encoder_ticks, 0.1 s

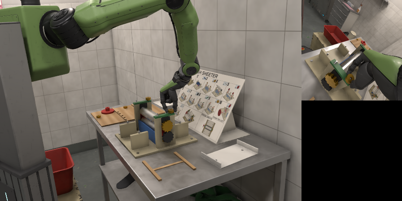R joints -53 122 104 30 53, 398 -322 170, 5 -1 -100, 17 99 0, 3, tips 2 32 124, 24 56 125, 7 44 71, -10 41 62. Torso joints 839. Base. Camera -515 -911 533, 77 58 -28, 58 -81 -6
1441,3432,3226,2390,2647,3,2,32,124,24,56,125,7,44,71,-10,41,62,839,0,0,2048

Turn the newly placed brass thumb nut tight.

1442,3431,3226,2386,2648,0,17,45,122,21,43,120,7,44,71,-10,41,62,839,0,0,2048
